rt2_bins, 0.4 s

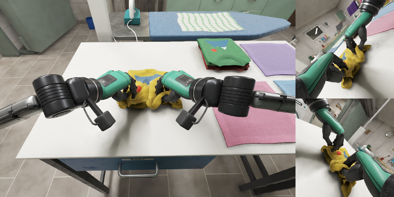R 435 -48 941, 28 22 -93, 74 57 36, 0, tips 16 44 122, 20 59 126, 4 58 125, -13 54 122, -27 55 109. L 433 56 943, 29 -21 -93, -73 58 -36, 0, tips 8 -52 118, 20 -55 125, 4 -62 126, -13 -53 122, -28 -54 109. Base. Head 0 42. Camera 141 0 1282, 65 0 -76, 0 -100 0

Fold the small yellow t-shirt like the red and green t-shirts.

0 134 125 149 126 132 128 255 128 128 128 128 128 128 128 128 128 128 127 128 128 128 128 135 131 148 129 129 128 255 128 128 128 128 128 128 128 128 128 128 128 128 128 128 128 128 128 128 128 128
